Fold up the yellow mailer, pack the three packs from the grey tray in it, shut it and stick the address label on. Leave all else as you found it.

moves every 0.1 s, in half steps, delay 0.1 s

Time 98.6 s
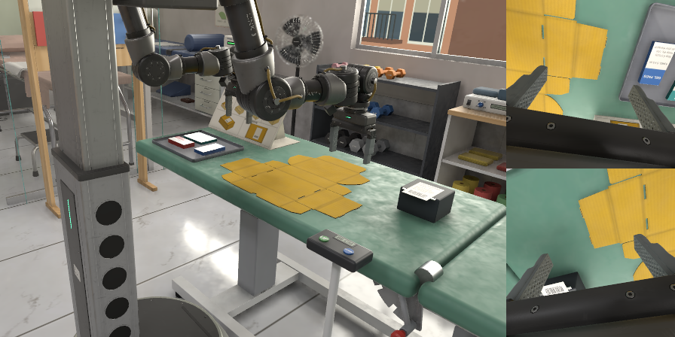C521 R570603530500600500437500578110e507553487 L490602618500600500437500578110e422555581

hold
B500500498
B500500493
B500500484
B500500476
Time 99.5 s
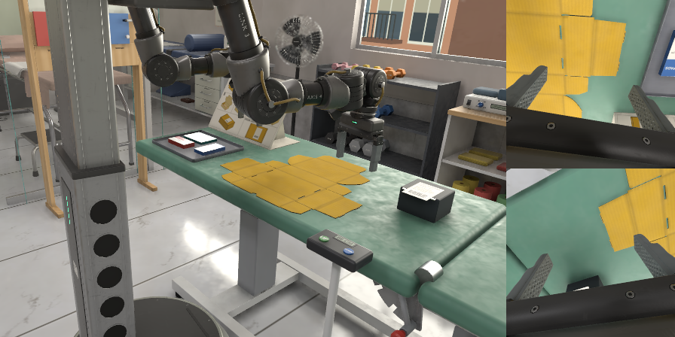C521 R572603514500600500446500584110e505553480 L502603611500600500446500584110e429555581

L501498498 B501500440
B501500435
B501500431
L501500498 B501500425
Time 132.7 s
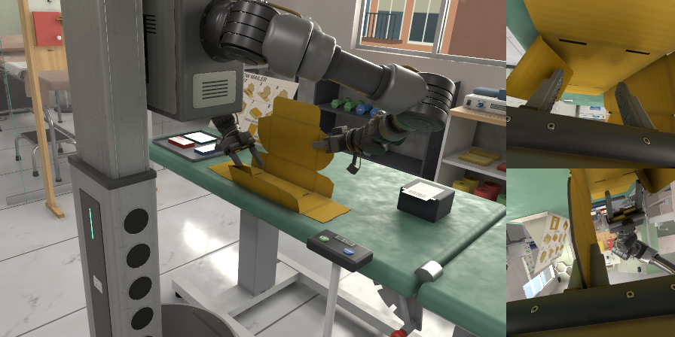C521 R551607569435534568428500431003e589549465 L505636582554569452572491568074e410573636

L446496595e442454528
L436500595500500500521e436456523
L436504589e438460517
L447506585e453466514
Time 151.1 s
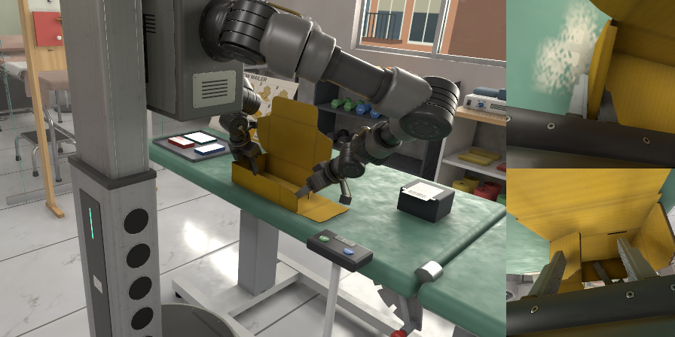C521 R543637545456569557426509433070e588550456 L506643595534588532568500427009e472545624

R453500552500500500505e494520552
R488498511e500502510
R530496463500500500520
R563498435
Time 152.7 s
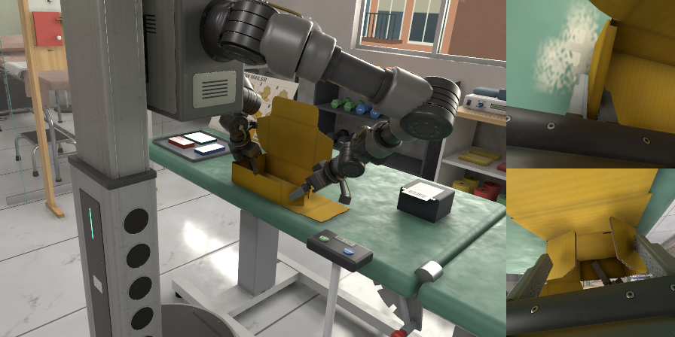C521 R543637545456570557426508433106e588550455 L505643595533589532569501428009e472545624

R444500563e493522563
R448500555500500500515e490522557
R454500548502500501532e490518551
R468500530e494512533
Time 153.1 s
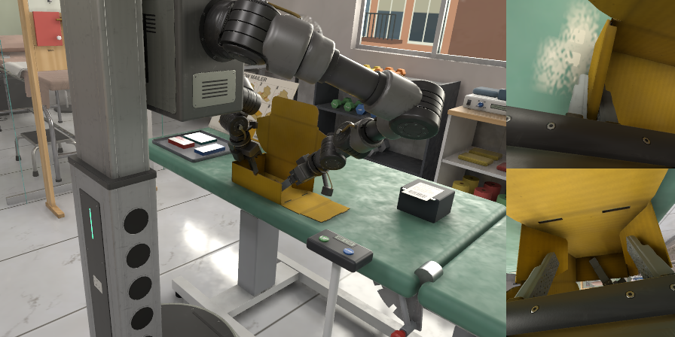C521 R533637556456570557427509433099e587554468 L505643595533589532569501428009e472545624

R487500510500500500490e497506510
R519500474500500500490e505494471
R549498442500500500490e510480436
R572496420499500502470e514468416
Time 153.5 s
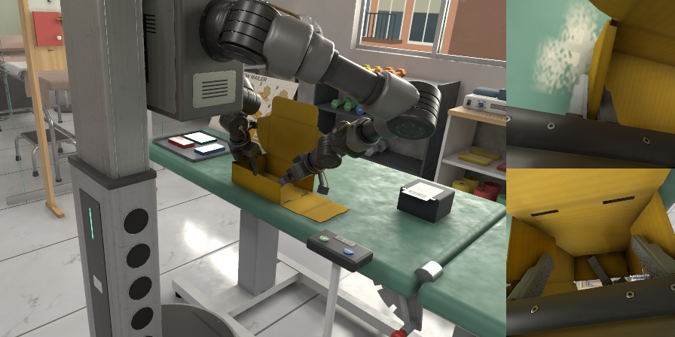C521 R533637556456569557427509433099e586555471 L505643595533589532568501427009e473545623

R579492415499500502461e511460414
R579496415497500503500e507462418
R579498415496500505465e502464424
R577504413495500506500e499470435
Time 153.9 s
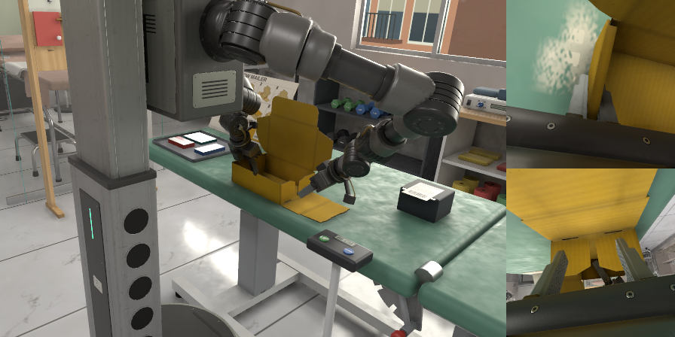C521 R548635539455569556426507433058e589547454 L505643595533589532569501427009e472545624

R576510415495500506479e496474445
R576514415495500506500
R573510423496500505500
R549508449
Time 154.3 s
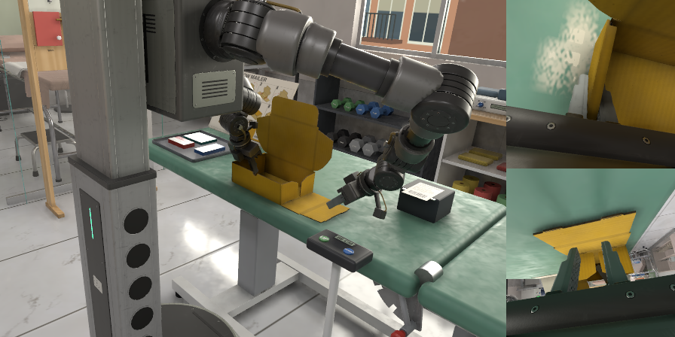C521 R564637522452569554426502433030e588542442 L505643595533589532569501427009e472545624

R518504481499500502500
hold
hold
R502500501
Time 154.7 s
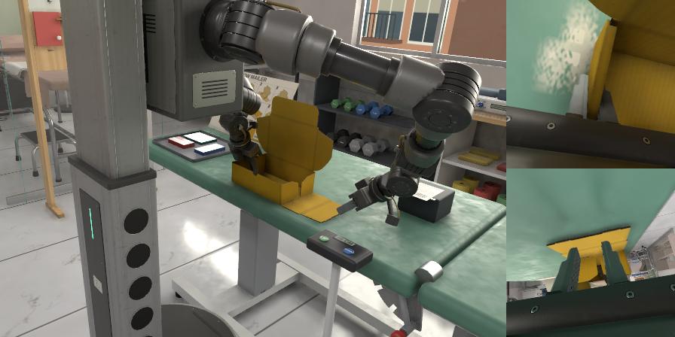C521 R568638517451569554426500433030e587541438 L505643595533589532569501427009e472545624

R502506501 L502508501501496493500
R503518503 L502508501494496488500
R502528504 L502506501488496483500
R502530504 L502506501485496480500e429524550
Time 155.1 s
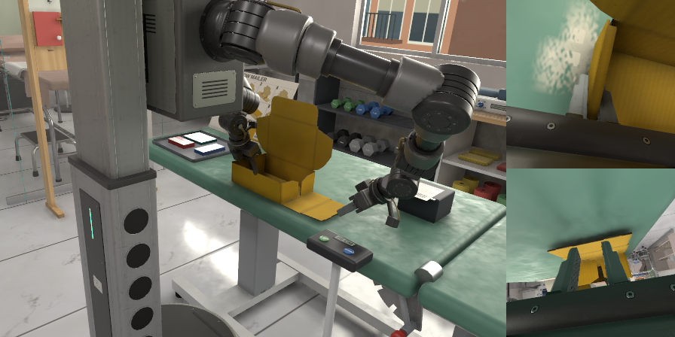C521 R568640517451569554426500433030e587542439 L505643595535589529569496428009e470545625

R502522504500498500500 L502504501488496483500
R500512500 L502504501494496488500e456524523
R491504511
R476502527
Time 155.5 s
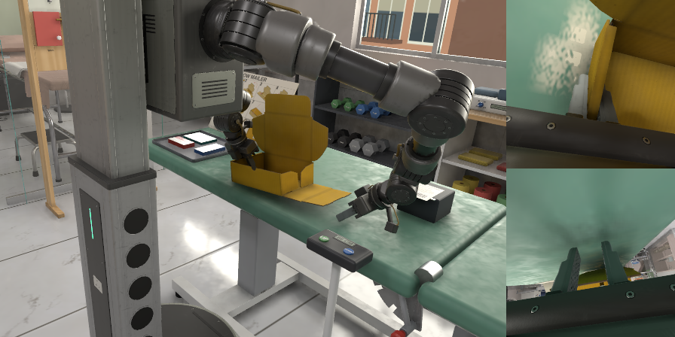C521 R568644518451569553427500432030e587545442 L505643596541588523569486429009e460547633

R462500544
R458500549
R465480541500496497500e507496523 L504506498505498497500
R478446524503488493500e512466507 L504506498510498503500
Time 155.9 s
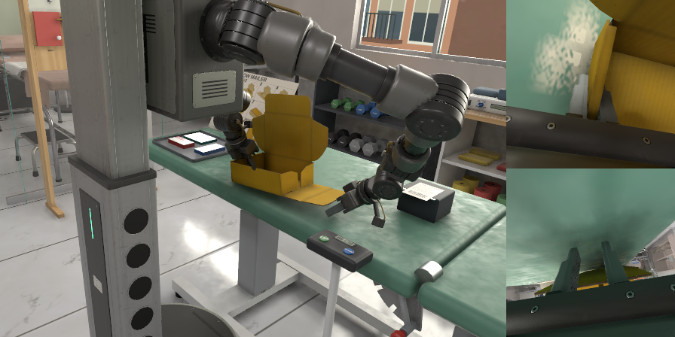C521 R561644526451569553427500432030e587547446 L505643596541588523569486429009e459548633

R485426516505480491504e514450501 L505506497517500508500
R480434515500476490500e514454514 L505508497520500511500
R475448516496474489507e515460530 L504506498517498508500
R473454517494474488500
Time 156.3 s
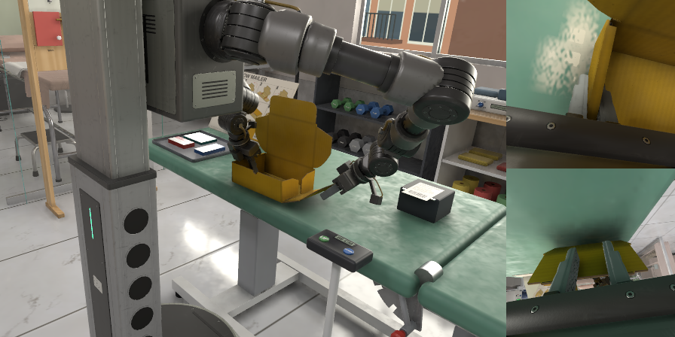C521 R557631529449572547437506423037e590540448 L505643595534589531569499428009e467548627

R473460517491476485500 L503506500
R476470517491478480500
R480480515490480477504
R480484515490480474500
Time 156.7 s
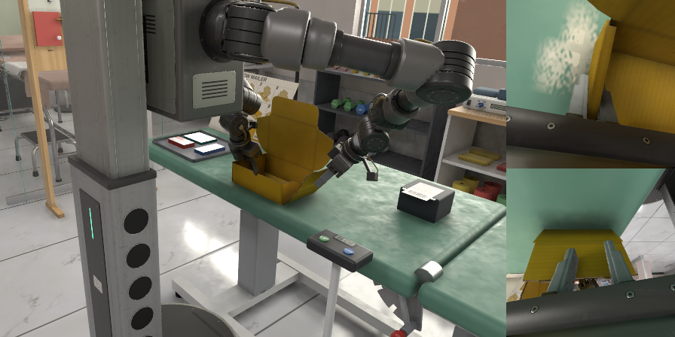C521 R552623533452580535451508413041e592532456 L505643595533589532569500428009e470549625

R482484516490480474500
R482484516490480474500
R483486515490480474504
R486490514490480474500
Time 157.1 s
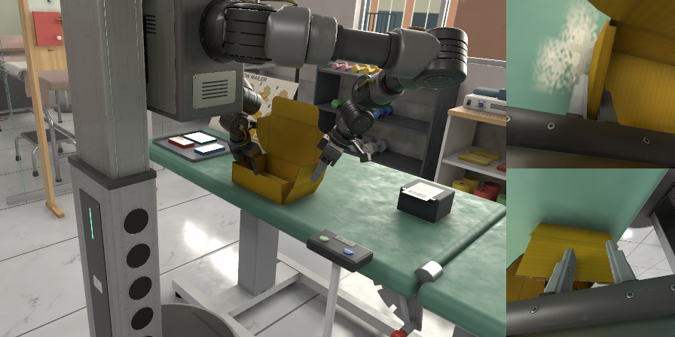C521 R548620536464590523465510407045e593527468 L505643595533589532569501428009e470549625

R487492516492480475500
R487494516492478475500
R489496514491478472500
R489496514491480472500e480474589
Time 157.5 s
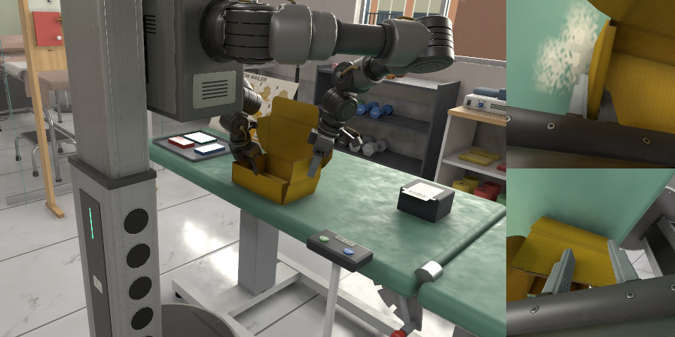C521 R546618538478597513481509402045e592522483 L505643595533589532569501428009e470549625

R487494516493480474503e472472588
R486494514492480475500e468474587
R487496516493474471507e458478597
R485496521495468465500
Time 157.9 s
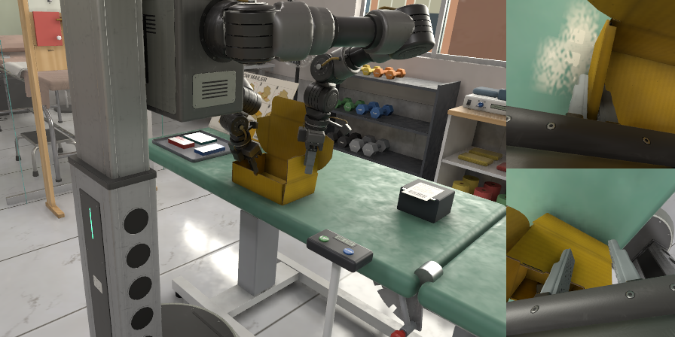C521 R544617541495600506496506400052e587516500 L505643595533589532569501428009e470549625

R484496526497462459505
R483496527498460458500
R486500527500460462506
R487510526504462473500
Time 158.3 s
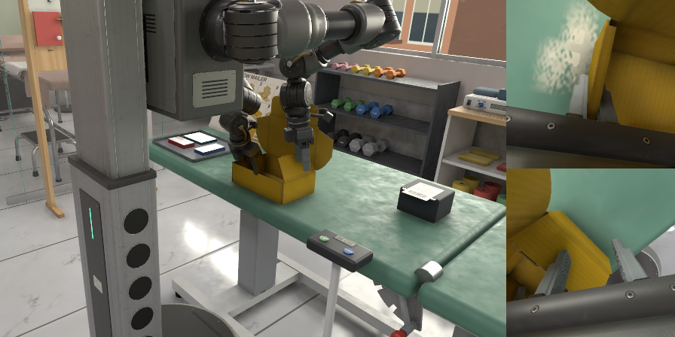C521 R541617546522597506524501403062e574513523 L505643595533589532569500428009e469549625

R492518522506464479506
R495520522508464483500 L503508500504498498500
R497530523507460488506
R501548527504452495500e517542483
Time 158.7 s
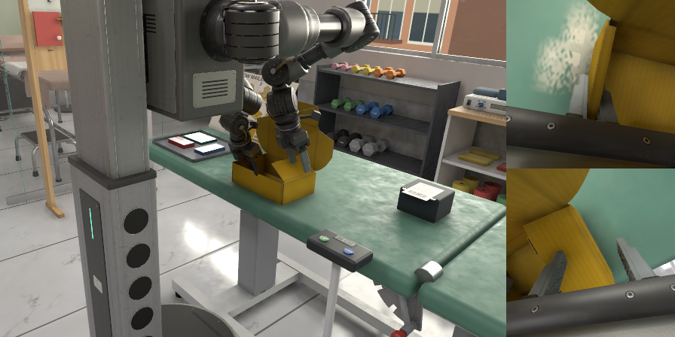C521 R540619551533592518548500412074e564516534 L505643595533589532569501428009e470548625

R507564523499458502500e540560457
R507572516495474506500e541580446
R508566509495488506491e528572456
R507556503497496503500e516562467
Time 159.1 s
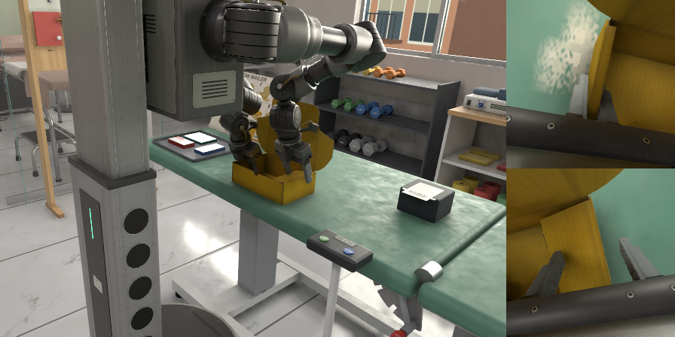C521 R540632555527593524567500426074e569528528 L505643595532589532569501428009e470549625

R508544499500500500478e511550473
R511538493
R512528489500500500488
R508518491
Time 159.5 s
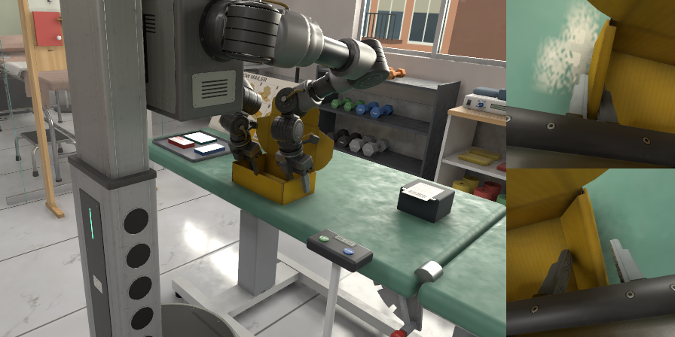C521 R542640555527593524568500427045e571538522 L505643595532589532569501428009e470549625

R505508494500500500460
R504504498
R507504495
hold
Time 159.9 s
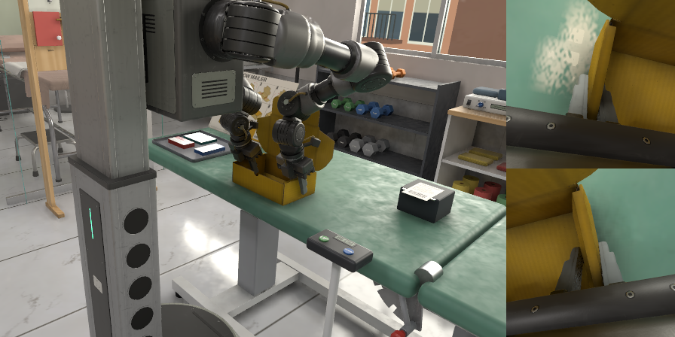C521 R542641554526593526568501427020e573540520 L506643595533589532569500428009e470549625

hold
R495506506
hold
hold
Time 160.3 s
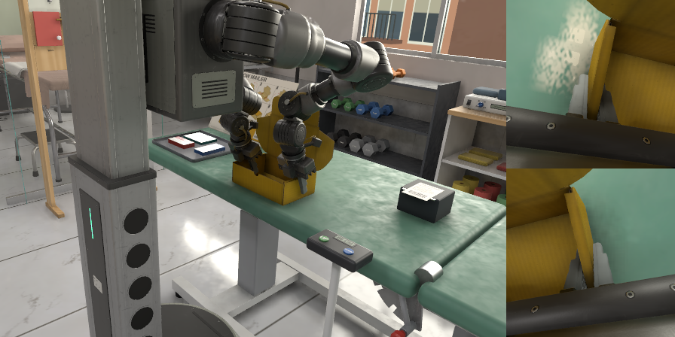C521 R543641553527593525569500427009e573539520 L505643595532589532569501428009e470549625

R497512507504502495508
R498516509510502490500e487534503
R500516510513502487500e484544500
R499512507512502489500e486540499 L502506501
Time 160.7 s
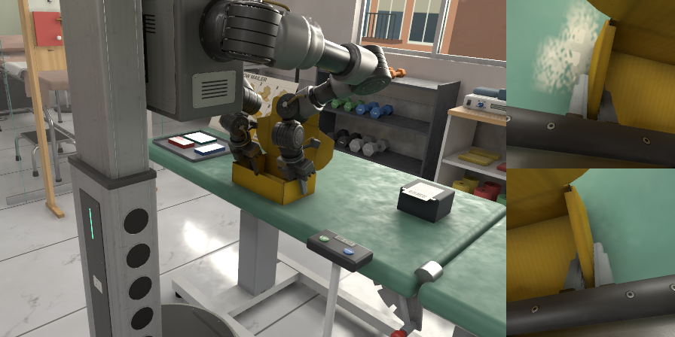C521 R543642553531591528568500427010e572541520 L505643595532589532569501428009e470549625

R498512506509502492508e486530502
R496516505505502494500
R496518505
R497520503
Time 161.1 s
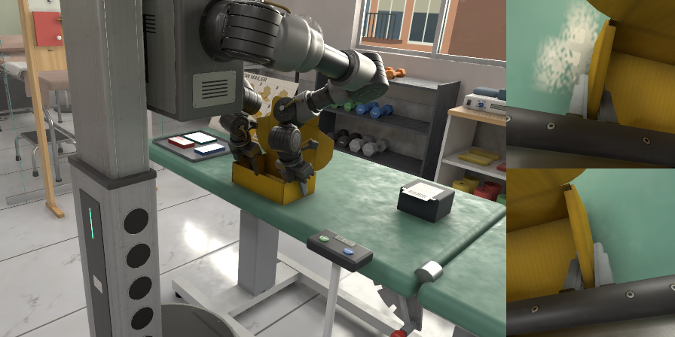C521 R544643554534589532569500427010e571546519 L505643595532589532570501428009e470549625

R497522503
R496522505
R498522506
hold
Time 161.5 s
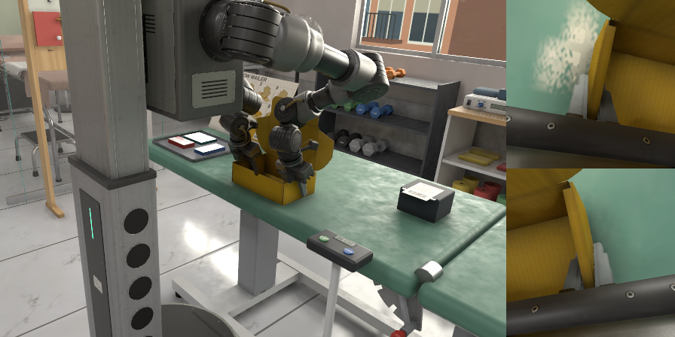C521 R544643554533590530569499427010e572546519 L505643595532589532570501428009e470549625

hold
R499518504
R499510504
R499502504
R499500504
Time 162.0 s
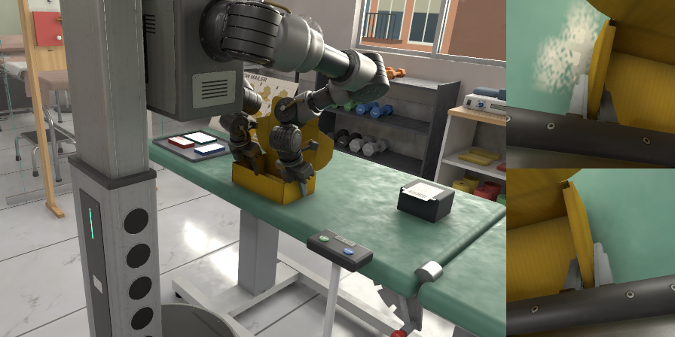C521 R543643554533590530569500427010e572546519 L505643595533589533570501428009e470549625

hold
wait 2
R498502506504502495520 L503508503503498497521
R498500506504502495526 L503506503503498497527
L503504503
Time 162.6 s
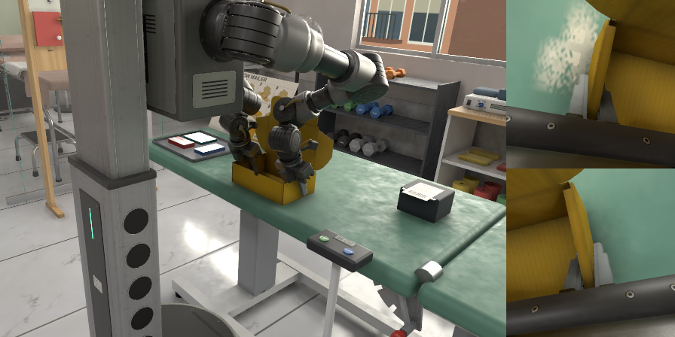C521 R544643554534589531569499427010e571546519 L505643595533588533569501428009e470549624

R496494505 L503498500501498498500
R491478498499502502500 L497482495497500503500
R483458492494502508500 L487462487492502507500e516456503
R483448483491502511500 L481448482488502511500e520434504
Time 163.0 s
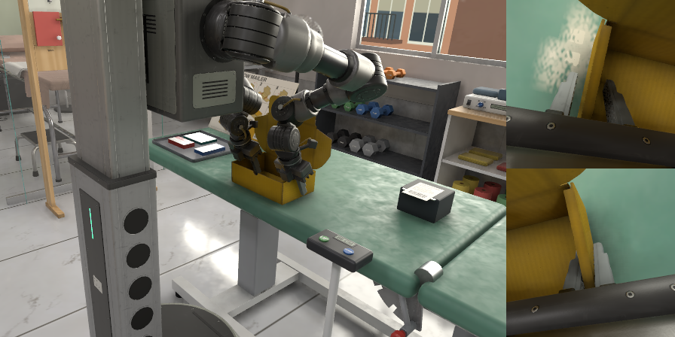C521 R543641554534589531568500427017e571545520 L505641595532589532569501428036e470548624

R479446481488500511500 L481446479487502513500e517430504
R481446482487500513500e504436514 L481446479489502514500e514430508
R484448482487502516500e509424508 L477444487487502513500e507424508
R495456483493514528500e537436460 L469434516491500508500e482418529
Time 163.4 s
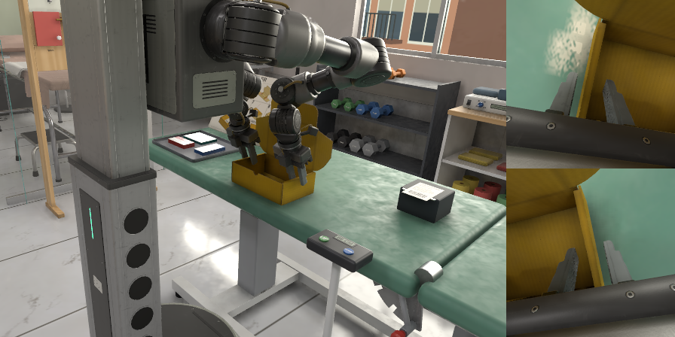C521 R539630550526593524568500427036e572535522 L501631591526593525568501427036e474534626

R508462483497526539503e568464406 L460426553495492503500
R520464485501534547500e575480373 L454446586493472502500
R521466486502536548504e570486366 L450476606490454502505
R522466489504536549500 L447496617489444501500
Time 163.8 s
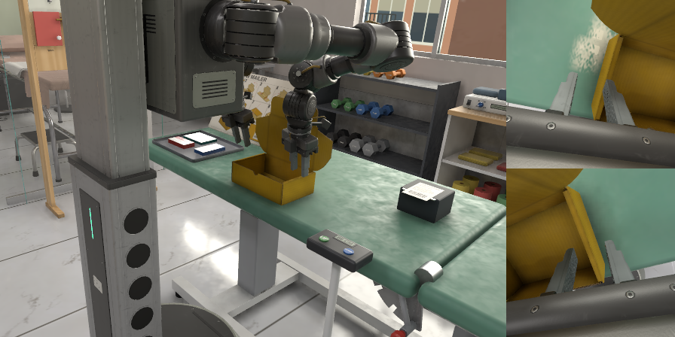C521 R540622547506598519555512417039e583525508 L494617600521595521573499432036e465519635

R522466489504534549500 L443502621487440500521
R524468489502534548500 L447502617487440500500
R530470488502534548500 L449502618487440500519
R533474488502534548500 L450502616487442500500e398492528
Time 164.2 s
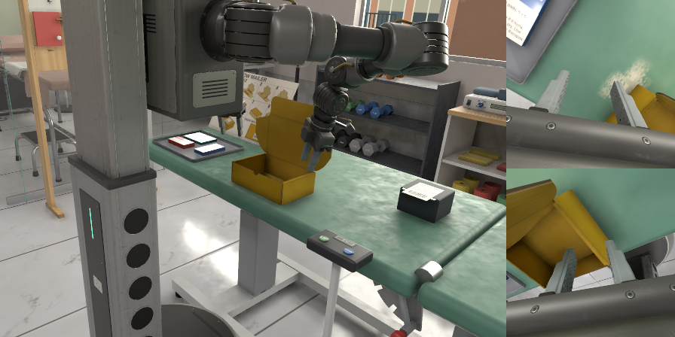C521 R544615544479595522526528407041e592524483 L483617624512597519594495467057e439518648

R534478489502534548504 L449504618487442500519
R536480490502536548500 L447504619489440501500
R538482492504536547500 L447504619489440501519
R539484493504534547500 L447504617489442501500
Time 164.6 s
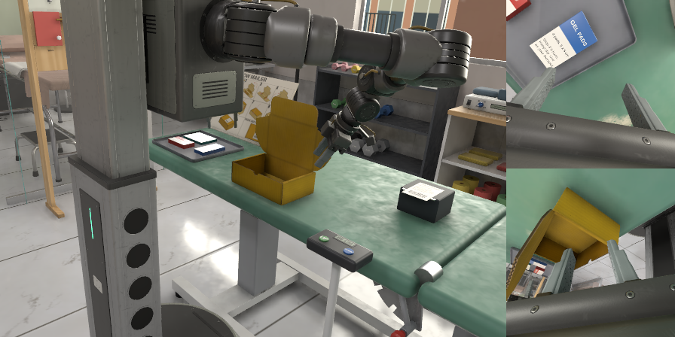C521 R551610542455583532492532406045e593527463 L472618648505599514599494509090e420517653

R541488494502534548503 L447506617488442498506
R541488500502534548500 L442516613488440498500e472510503
R538488507502534548500 L436530608489442501500
R532490518504534547500 L432544597492452501500
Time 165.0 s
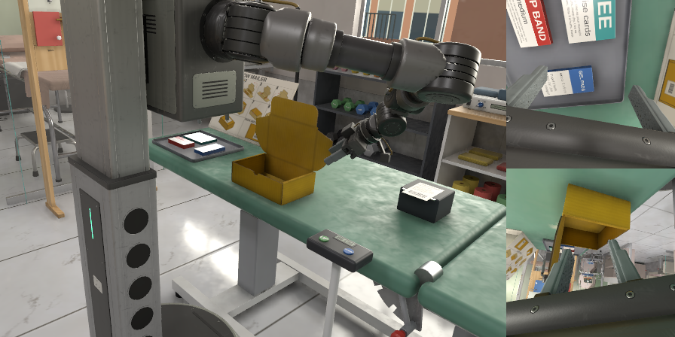C521 R559607541440565546460525412048e592533452 L461620671501600506587497549110e410519653

R524494527501534547500 L431552583494464501500
R515498535501534547500 L453536552497480500500
R508498538503534544503
R504502524503522528500
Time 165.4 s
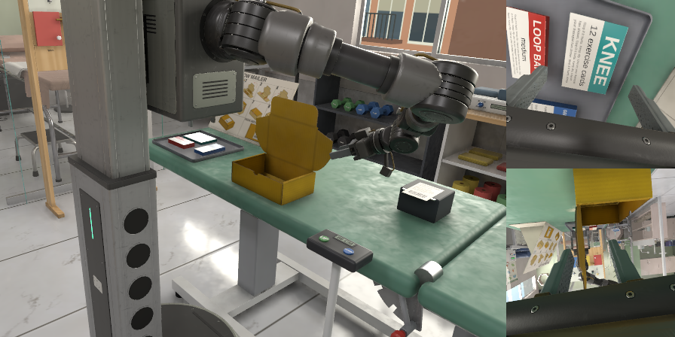C521 R565605546435543562434508425048e590542448 L448628688499600500571501571110e410526653

R502500507501510511500
R500498503 L500500500
hold
hold
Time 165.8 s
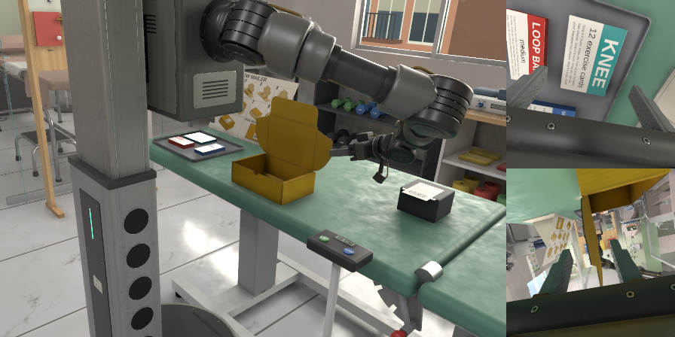C521 R565605549436534569426500432051e588547447 L449628688499600500571500571110e410526653

hold
hold
hold
hold
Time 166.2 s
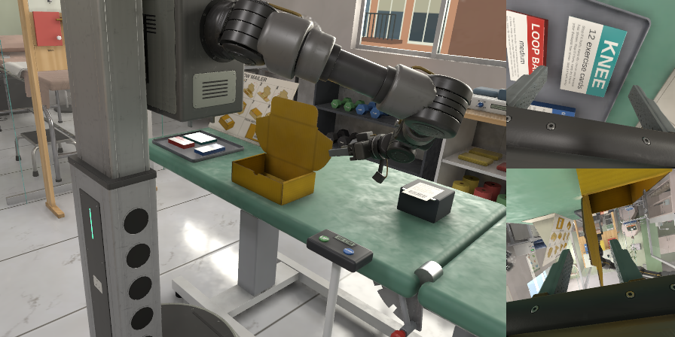C521 R565605549436534569426500432051e588547447 L449628688499600500571500571110e410526653

R497500500 L498502499
R497500503
R499500502 L498500499
hold
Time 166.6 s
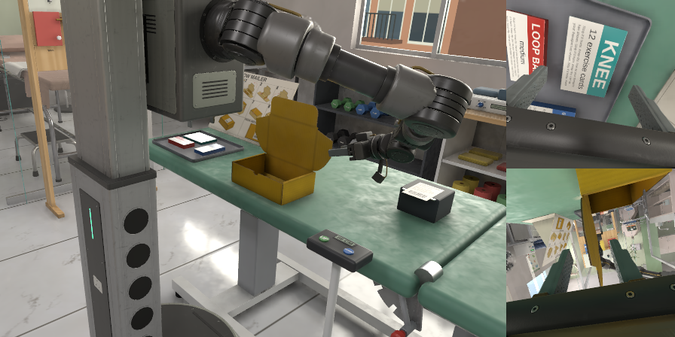C521 R565605550436534569426500432051e588547447 L448629688499600500571500571110e410526653

hold
R478500524e503502518 L496536502
R457500547500500500491e502510532 L495568503
R445500561500498500500e500518544 L496576502
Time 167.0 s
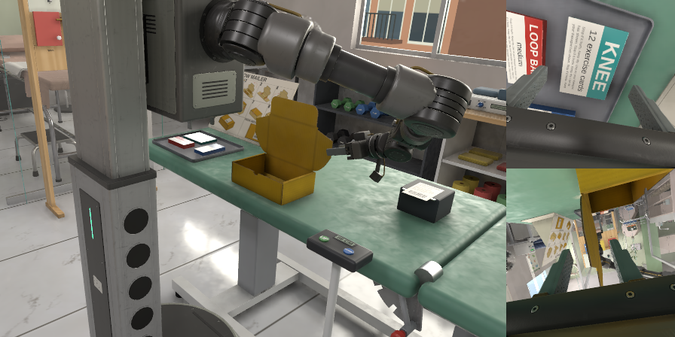C521 R562605552436534569427500432051e588547448 L448633688499600500571501571110e411527653

R447500563500498500480e498520547 L500558503
R447500560e498520550 L500538500
R449500554e496518546 L498524499
R468500533
